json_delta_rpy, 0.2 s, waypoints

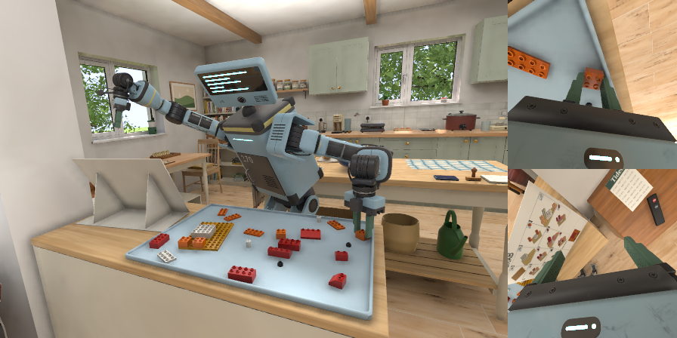R 644 -341 387, 25 -3 -97, -9 -100 1, 110. L 136 620 29, 0 1 -100, 9 100 0, 31. Base. Camera 839 1057 407, -56 -81 -21, -82 58 -5

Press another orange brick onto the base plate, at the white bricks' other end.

{"right": {"rotation": {"roll": 0.0, "pitch": 0.3, "yaw": 0.1}}, "left": {"position": {"x": 0.8, "y": -2.0, "z": 10.9}, "rotation": {"roll": 0.0, "pitch": -0.3, "yaw": -0.5}, "grip": 0.00}, "base": {"forward": -0.8, "left": 0.4, "turn_left": 0.0}}
